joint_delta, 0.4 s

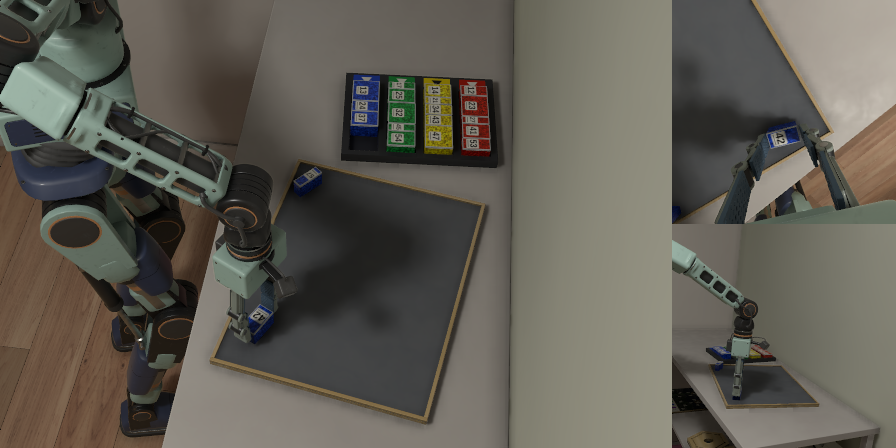R joints -70 -62 -120 103 -65 58 27, 215 -459 49, 0 0 -100, -76 -65 0, 54. Torso joints 425. Base. Camera 113 -1249 1288, 17 59 -79, 97 -25 2

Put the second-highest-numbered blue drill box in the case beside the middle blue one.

R500500500500500500500489 B500500500
